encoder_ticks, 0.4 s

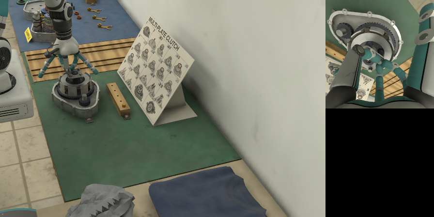R joints -46 22 129 -9 30 -21, 352 274 922, 5 -6 -100, 28 96 -4, 7, tips 0 -10 132, 106 -35 135, 8 10 133, -7 9 133, -107 -34 135. Torso joints 724. Base. Camera 62 -1268 1859, 34 74 -58, 92 -38 6
1528,2293,3513,1950,2393,1815,7,0,-10,132,106,-35,135,8,10,133,-7,9,133,-107,-34,135,724,0,0,2048

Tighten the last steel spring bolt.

1520,2302,3503,1948,2393,1973,0,0,5,117,97,-32,142,-4,-5,118,5,-5,118,-97,-31,141,724,0,0,2048
